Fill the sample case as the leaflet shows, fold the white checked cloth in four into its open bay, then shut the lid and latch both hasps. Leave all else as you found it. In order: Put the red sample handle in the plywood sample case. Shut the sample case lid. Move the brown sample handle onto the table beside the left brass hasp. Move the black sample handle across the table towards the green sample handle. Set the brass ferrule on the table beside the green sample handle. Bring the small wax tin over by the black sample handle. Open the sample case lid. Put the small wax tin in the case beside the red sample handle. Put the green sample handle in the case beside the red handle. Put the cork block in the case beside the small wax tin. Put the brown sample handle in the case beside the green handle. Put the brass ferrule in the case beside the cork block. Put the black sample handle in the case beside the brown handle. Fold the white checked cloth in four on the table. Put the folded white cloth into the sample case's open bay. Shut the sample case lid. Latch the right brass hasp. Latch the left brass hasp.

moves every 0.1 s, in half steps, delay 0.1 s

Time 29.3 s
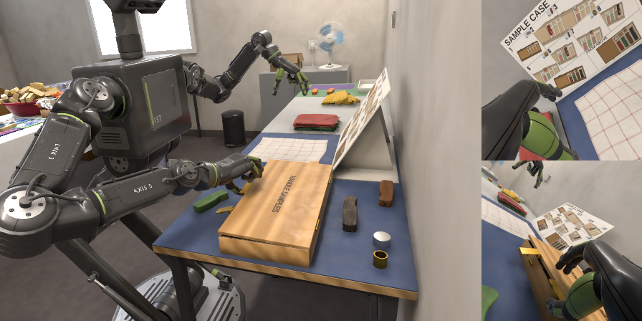C521 R498594447545581538563441551046t516516624i524577626m506577625r490540566l479539560e411560361 L541560566499600499406500535096t515512623i523394624m506394625r490460567l479461560e471559608

hold
R501502497502500499500t496503499
R503504497
R503504497
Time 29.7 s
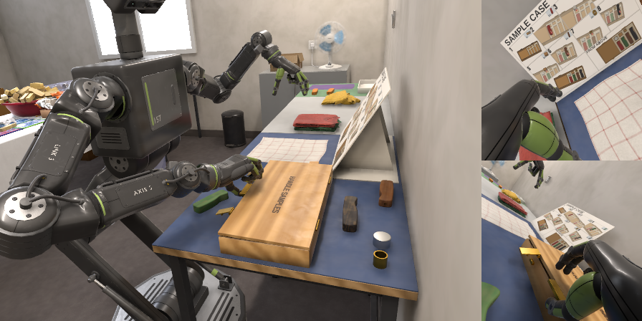C521 R498595447546580538562440551046t516517624i524577626m506577625r490540566l479539560e410561361 L541560566499600499406500535096t515512623i523394624m506394625r490460567l479461560e471559608

R503502497
R503502497
R503502497t496503500
hold
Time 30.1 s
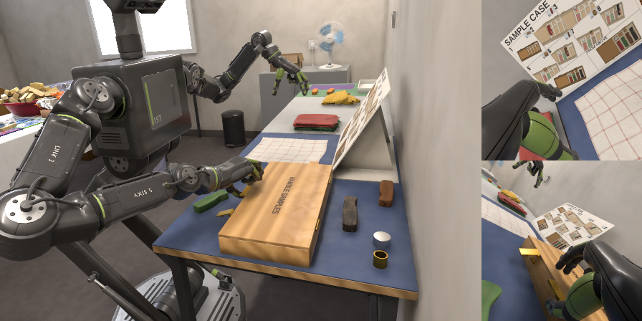C521 R498596447546580539562440550046t516516624i524577626m506577625r490540566l479539560e410562361 L541560566499600499406500535096t515512623i523394624m506394625r490460567l479461560e471559608

Rt496502500
hold
Rt496502500
R497500499
R486500503
R473494508
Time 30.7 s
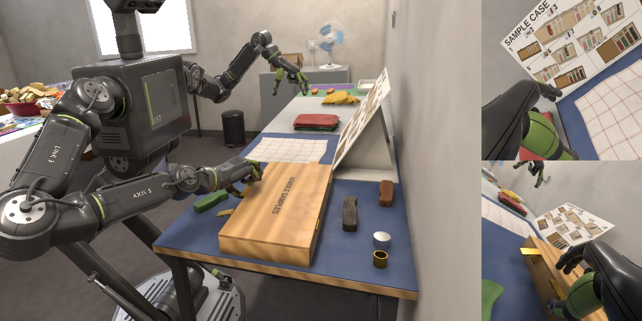C521 R497596447546580539562440550045t513518624i524577626m506577625r490540566l479539560e410562361 L541560566499600499406500535096t515512623i523394624m506394625r490460567l479461560e471559608

R462486512t499500500
R467474510t503498500
R483460506e500476489
R511448500500504500500t503498500
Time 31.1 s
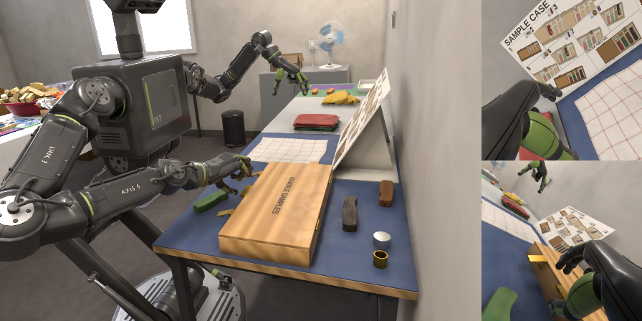C521 R491592449546580539562440550045t513517624i524577626m506577625r490540566l479539560e405562361 L541560566499600499406500535096t515512623i523394624m506394625r490460567l479461560e471559608

R539444496498514501500
R568454498497524503500
R593476497496532506500
R609494496496538508500
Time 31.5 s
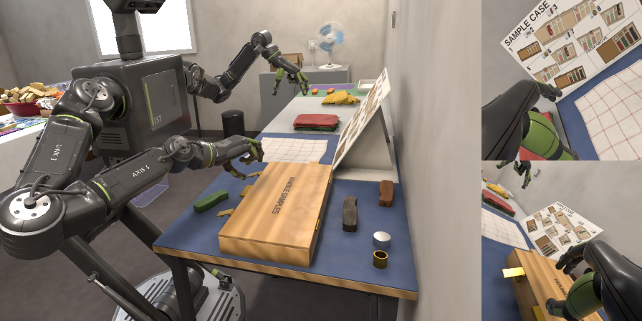C521 R502582449549581531569442543046t515516624i524577626m506577625r490540566l479539560e414561361 L541559566499600499406500535096t515512623i523394624m506394625r490460567l479461560e471559608

R616498495498542505500e608554554
R616498495498542505500
R616498495498542505500
R616498495498542505500
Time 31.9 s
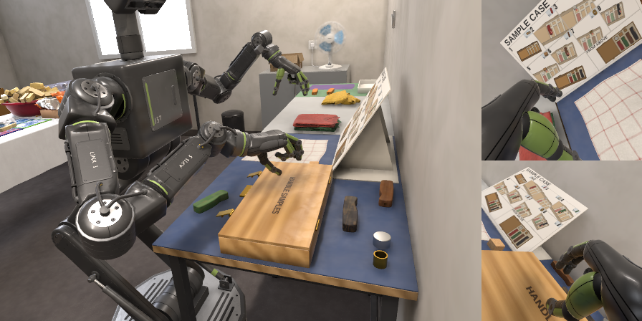C521 R526582447552584515582446521046t515516624i524577626m506577625r490540566l479539560e436572372 L541560566499600499406499535096t515512623i523394624m506394625r490460567l479461560e471559608

R616498495498542507500e600512580
R616500495498542507500e596498581
R616500495498542507500e590490588
R616500495498542507500e586482594
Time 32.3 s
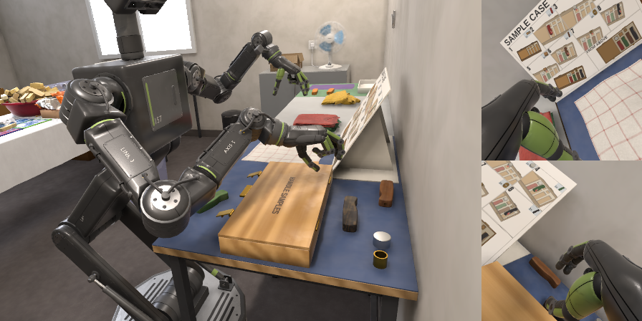C521 R551582446548587499587451496046t515516624i524577626m506577625r490540566l479539560e457575388 L541560566499600499406499535096t515512623i523394624m506394625r490460567l479461560e471559608

R616498495500542504500e581472598
R605510495501538504500e568470596
R588530495501532504500e551470586
R558544495501522502500e534476558
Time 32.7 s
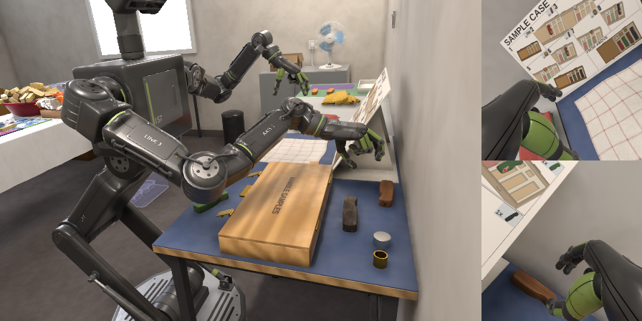C521 R575584445542590486585456470046t515516624i524577626m506578625r490540566l479539560e474569408 L542560566499600499406499535096t515512623i523394624m506394625r490460567l479461560e471558608

R526550495e516490526
R505540496499504498500
R499518496
R497504499
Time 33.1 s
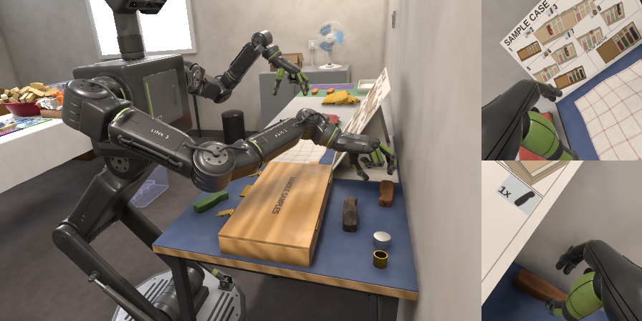C521 R580593444540590483582457464046t515516624i524577626m506578625r490540566l479539560e478567416 L541560566499600499406499535096t515512623i523394624m506394625r490460567l479461560e471558608

hold
hold
R513508500e510486509
R525520499e517476517
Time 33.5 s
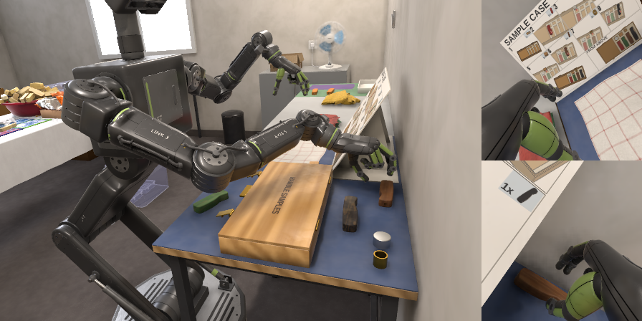C521 R581594444540590483582456464046t515516624i524577626m506578625r490540566l479539560e478567416 L541560566499600499406499535096t515512623i523394624m506394625r490460567l479461560e471559608

R524530502e516478520
R515536501e511486517
R506536500e507490512
R500532500e503494509
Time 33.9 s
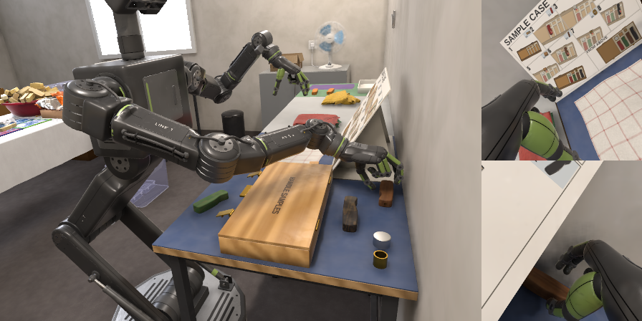C521 R586601445540590483582456464046t515516624i524577626m506578625r490540566l479539560e481563419 L542560566499600499406499535096t515512623i523394624m506394625r490460567l479461560e471559608

R497520499e502498506
hold
R500512494498500501500t501503501i500494500m500490500
hold
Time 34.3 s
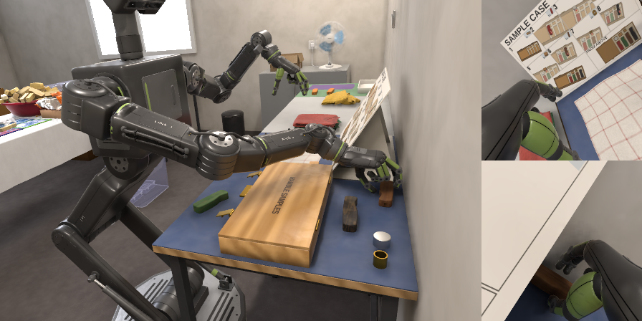C521 R585603445541590483582456464042t514520624i524577626m506577625r490540566l479539560e482562420 L541560566499600499406500535096t515512623i523394624m506394625r490460567l479461560e471559608

Ri500494500m500495500
Rt500502501i500495500
Rt500499500i500498500m500498500
Rt501508498i499494498m500493498r500501498l500500498
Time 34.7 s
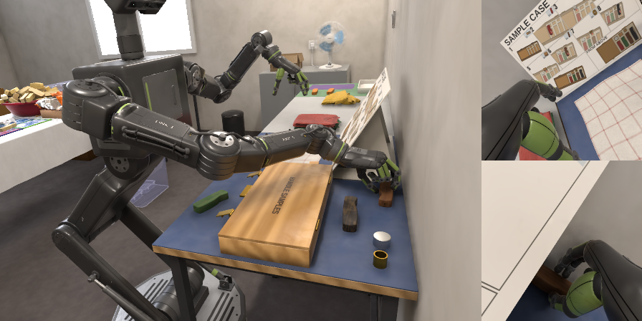C521 R586603445540590483583456465028t515526624i524569626m506570625r490540566l479539560e482562420 L541560566499600499406500535096t515512623i523394624m506394625r490460567l479461560e471558608

Rt501512497i499492498m500491498r500500497l500500497
Rt501512497m499491498r500500497l501500497
R497508497501500502500t501513497m499490498r500500497l501501497
Rt501512497r500500497
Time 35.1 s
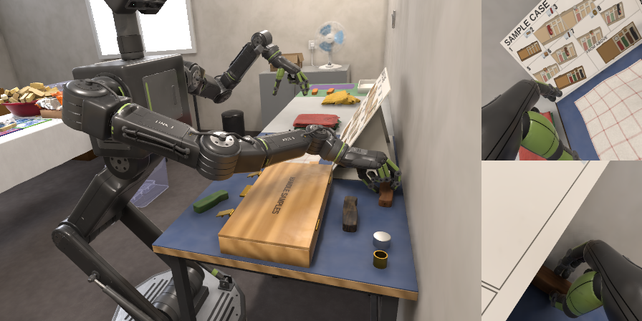C521 R586603445541589482582455465025t515528624i523566625m506569625r490540563l479539557e482562420 L541560566499600499406500535096t515512623i523394624m506394625r490460567l479461560e471558608

Rt501511498i500496499m500491498r500500497l500500498
Rt501509498i500497499m500492498r500500497l500500498
Rt501507498m500493498l500500498
R497496497t500505499i500499500m500494499r500501497l500501498
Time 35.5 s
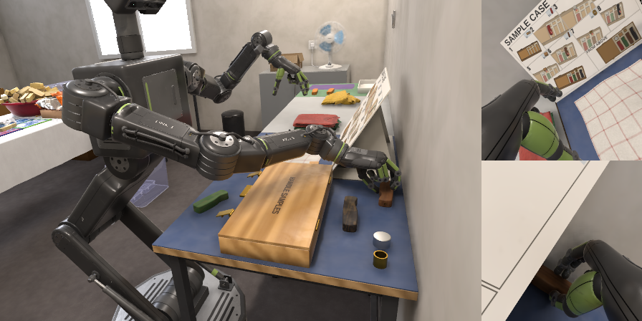C521 R586603445541589482582455465025t515528624i524566625m507569625r490540559l479540554e482562420 L541560566499600499406500535096t515512623i523394624m506394625r490460567l479461560e471558608

R497474497t500504499e507476489
R491444499501496502500r500501499l500501499e510454471
R480416503500490500500r500502500e506450453
R453424511500476500500t500503500l500500501e488468428
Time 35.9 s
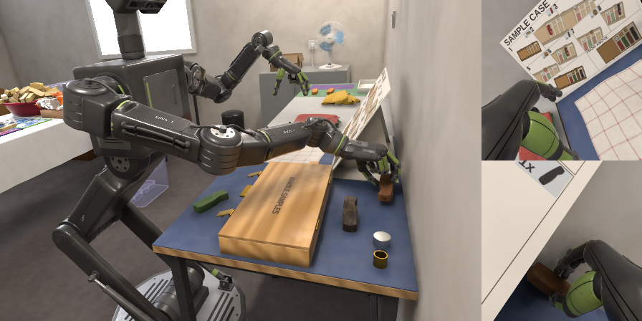C521 R585596445540590483583456466024t515527624i524566625m507567626r490541557l478541552e483557417 L542560566499600499406499535096t515512623i523394624m506394625r490460567l479461560e471558608

R424454520500458500500t500501500i500501500m499496499r500500502e466488402
R405480525500446500500t500501500r500499503l501499502e453498396
R395494528501442502500t500501500m500497499r500499503l501499503e445500403
R396496530501440502500m500498499r500499503e445494416
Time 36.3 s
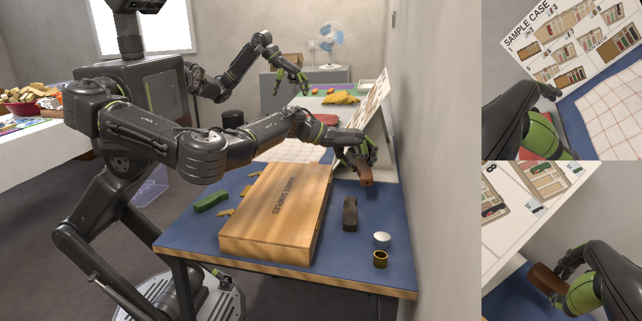C521 R569587450544590496590456494025t515526624i524567625m506566626r490541560l479540554e477553397 L541560566499600499406499535096t515512623i523394624m506394625r490460567l479461560e471559608

R399496531502440499500t500501500l500500503e446486424
R399498531502440499500t500500499r500500502
R399498531501440502500m500499500
R400498529501440502500r500500502l500500501e463450452
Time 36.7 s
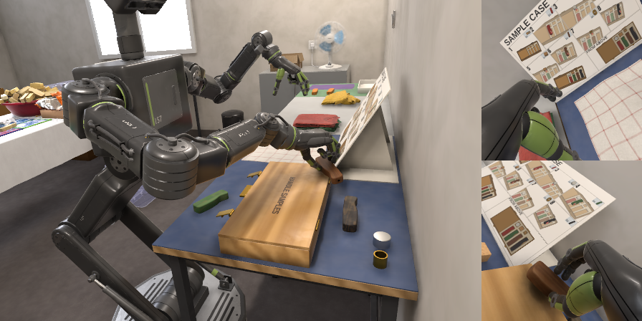C521 R548587458541590515584456532025t515526624i524567625m506565625r490541563l479540557e465551381 L541560566499600499406499535096t515512623i523394624m506394625r490460567l479461560e471559608

R402498528502442499500t500500501m500502500l500499502e469436458
R404498529502444499500r500500502l500500502e481430473
R437498519501462502500r500500502e493448488
Rl500500501
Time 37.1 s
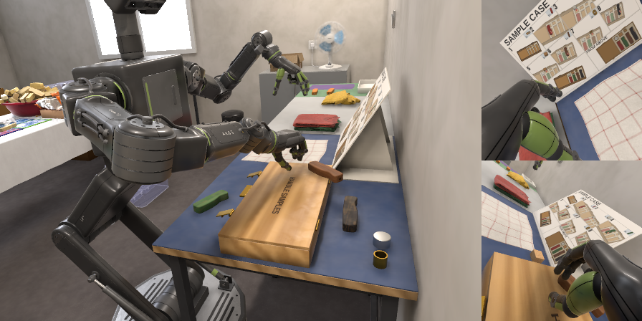C521 R528587465532590530564456563026t515526625i524567625m506567625r490541565l479539559e458539372 L541560566499600499406499535096t515512623i523394624m506394625r490460567l479461560e471559608

hold
R499498498500500500500t500498500i500503500m500503500
R508496493495504504500t500488499i500512500m500513500
R521490488489510511500i500512500
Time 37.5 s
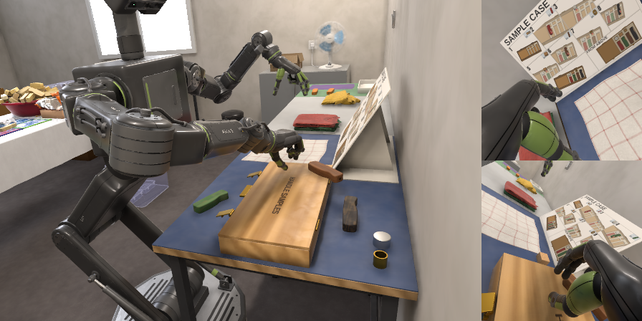C521 R527587465530590530563457564029t515525625i524569625m506569625r490541566l478539560e458536372 L541560566499600499406499535096t515512623i523394624m506394625r490460567l479461560e471559608

R538482482484516519500t500491500
R551478477477520525500t500497500
R558476472474522529500
R559476470475524531500
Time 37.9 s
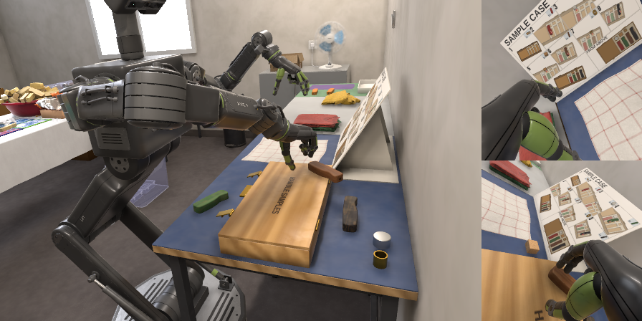C521 R536584460519597515576476560051t515514624i524579625m506580625r490541566l478539560e465521378 L541560566499600499406499535096t515512623i523394624m506394625r490460567l479461560e471559608

R552476472480522527500
R539480479487516522500
R520488486492510514500
hold
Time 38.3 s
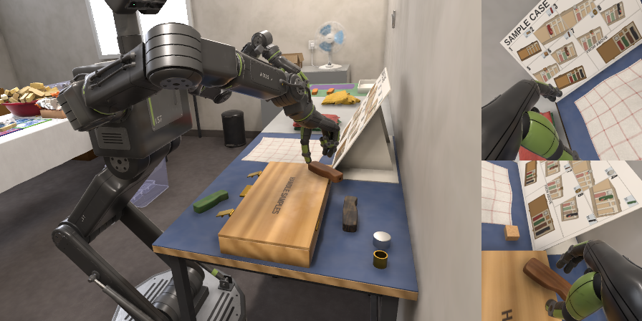C521 R546580454501600501586499551050t515514624i524580625m506580625r490541566l478539560e472507391 L542560566499600499406499535096t515512623i523394624m506394625r490460567l479461560e471559608

hold
R498498501500500500500
hold
hold
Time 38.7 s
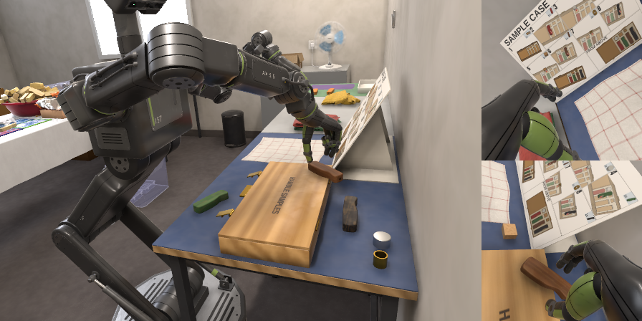C521 R546580454500600500587500550050t515514624i524580625m506580625r490541566l478539560e473507392 L541560566499600499406499535096t515512623i523394624m506394625r490460567l479461560e471559608

R504506511500502500500
R511516524500506500500 L497498499
R512528526500506500500
R509534518502504499500e518528515
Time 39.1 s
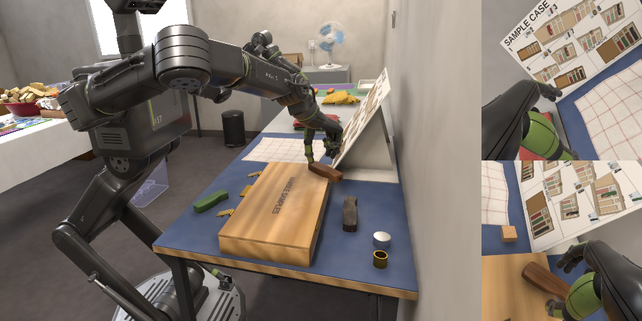C521 R548583457500600500588500548050t515514624i524580625m506580625r490541566l478539560e475508395 L541560566499600499406499535096t515512623i523394624m506394625r490460567l479461560e471559608

R503536507e511534502
R498532501e507534497
R497518499e503522497
R497504499e502508499
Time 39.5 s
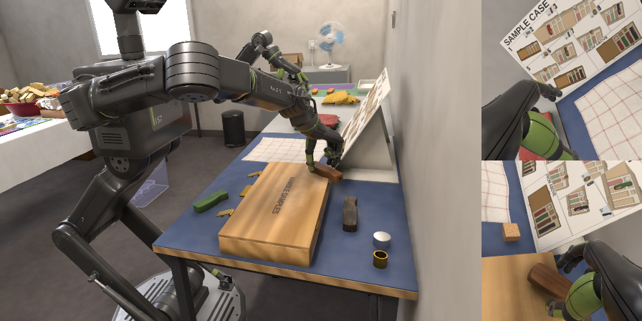C521 R549590459500600501589500546050t515514624i524580625m506580625r490541566l478539560e477514397 L542560566499600499406499535096t515512623i523394624m506394625r490460567l479461560e471559608

R497498499e501500502
Rt500507500i500494500m500494500e501500502
Rt500513500i500488500m500488500
Ri500488500m500488500
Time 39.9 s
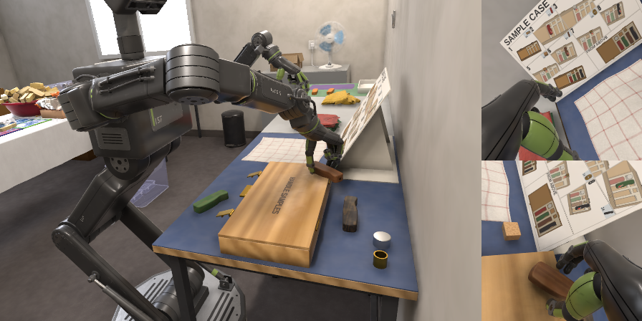C521 R549591459500600500589500546044t515518624i524576625m506577625r490541566l478539560e478515396 L541560566499600499406499535096t515512623i523394624m506394625r490460567l479461560e471559608

Rt500502500i500499500m500499500
Rt501513497i499495499m500495498r500500498l501500498
Rt502526492i498489497m500489496r500500497
Rt503532488i498484495m500484494l501500497
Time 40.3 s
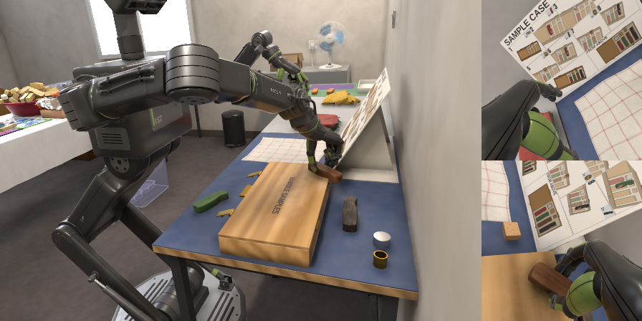C521 R549591459500600500589500546029t515526624i524570625m506570625r491541565l479539559e478515396 L542560566499600499406499535096t515512623i523394624m506394625r490460567l479461560e471559608

Ri498484495r500500497
Rt503530488i498482495m499483494r499500497l500500497
Rt503529489
Rt503528490i499484496m499485495r500500497l500501498
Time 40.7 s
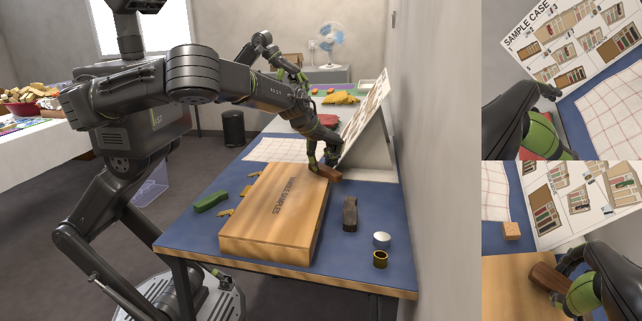C521 R549591459500600500589500546027t515528624i523569625m506569625r490540561l479539555e478515396 L542560566499600499406499535096t515512623i523394624m506394625r490460567l479461560e471559608

R497494499t502525491i499486496m499487495l501501498
R490476502500498500500t502523493i499487497m500488496r500501497l500501498
R479458506500490500500t501520494i499489497m500489496l500501498
R448462515499474498500t501518495m500490497
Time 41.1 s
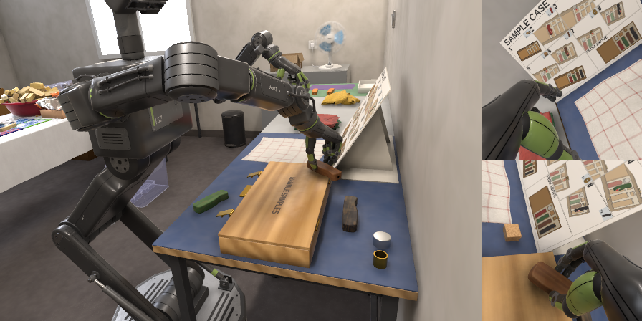C521 R548588459500600500588500548027t515527624i524569625m506569625r490541558l479541553e477514396 L542560566499600499406499535096t515512623i523394624m506394625r490460567l479461560e471559608

R416478527500458500500t501518495i499491498m499491497r500501498l500501498
R397490534500446500500t501517495e480502469
R389500535500442500500t501518495r500501499e480506469
R387502535500440500500t502519495i499490498r499502499e486518475
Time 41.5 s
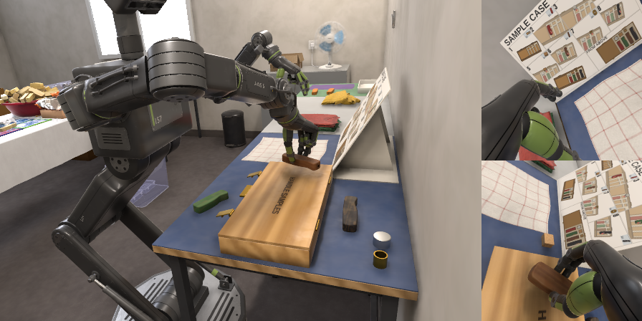C521 R530584465500600500568500573028t515526624i524569625m506569625r490542556l478542551e472512390 L541560566499600499406499535096t515512623i523394624m506394625r490460567l479461560e471559608

R386504538501440502500t502520494e490522480
R386504538501440502500e495522487
R386506538501440502500e502526495
R392506536500444500500e506524500
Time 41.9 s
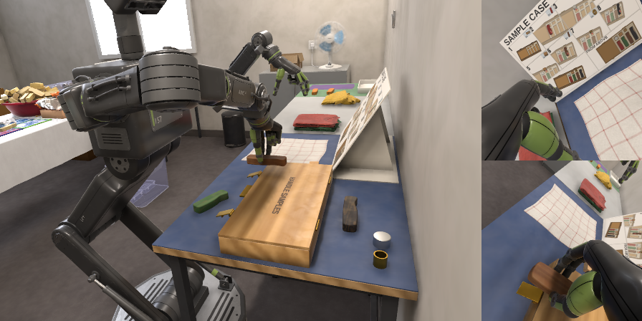C521 R506585474500600499530500595027t515526624i524569625m506569625r490543555l478542551e470516385 L541560566499600499406499535096t515512623i523394624m506394625r490460567l479461560e471559608

R400510531500448500500e511524507
R424524524501460502500e515528512
R449536517501474502500e516530513
R471548509501486502500t502519495e513530512
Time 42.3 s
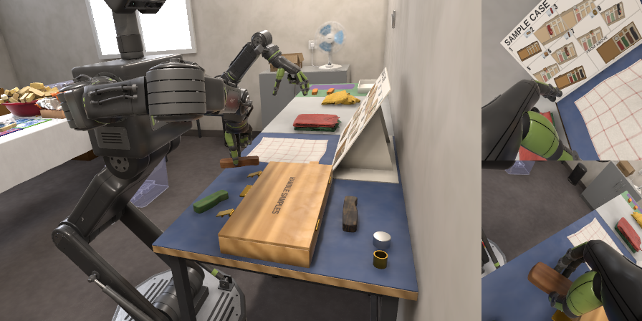C521 R488589480501600499497501600027t515526624i524569625m506569625r490543555l478542551e472520386 L541560566499600499406500535096t515512623i523394624m506394625r490460567l479461560e471559608

R488552502e511532511
R496552500e508530505
R497546499502500499500e505528507
R499528498e503514503
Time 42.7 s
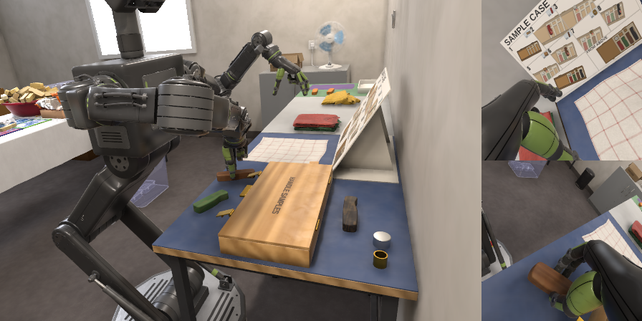C521 R485600481500600500492500600027t515526624i524569625m506569625r490543555l478542551e474527388 L541559566499600499406500535096t515512623i523394624m506394625r490460567l479461560e471558608

hold
hold
hold
Rt501514496i499493498m500494498 L502506459t500495501i500508501m500506500
